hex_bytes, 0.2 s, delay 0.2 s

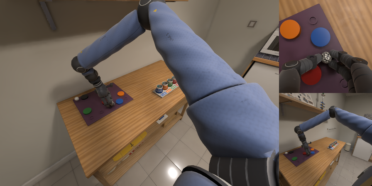R -221 590 591, 28 96 6, 20 0 -98, 17, tips 0 -20 176, 15 20 178, -15 19 177. Base. Head -24 40. Camera 628, 0 64 76, 100 0 0

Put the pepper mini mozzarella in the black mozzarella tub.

8138007C980478D800FC18007EA80F80080E802800816808800800800800800
